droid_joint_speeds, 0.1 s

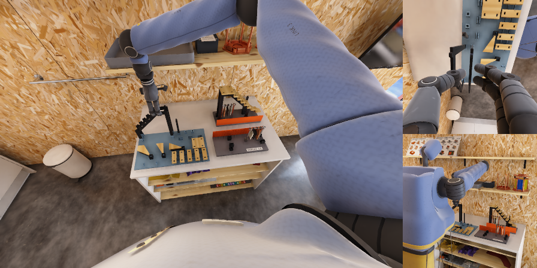R joints 105 4 -112 88 -70 13 -5, 775 147 282, 4 0 -100, -100 2 -4, 16, tips 0 -20 176, 15 19 178, -15 18 178. Torso joints 791. Head -9 52. Camera 133 -14 840, 61 -9 -79, -15 -99 0

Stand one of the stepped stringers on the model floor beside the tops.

[-0.04, -0.01, -0.01, -0.02, 0.02, -0.03, 0.00, 0.89, 0.000, 0.000, 0.000, 0.000, 0.000, 0.000, 0.000, 0.000, 0.000, 0.000, 0.00, 0.00]
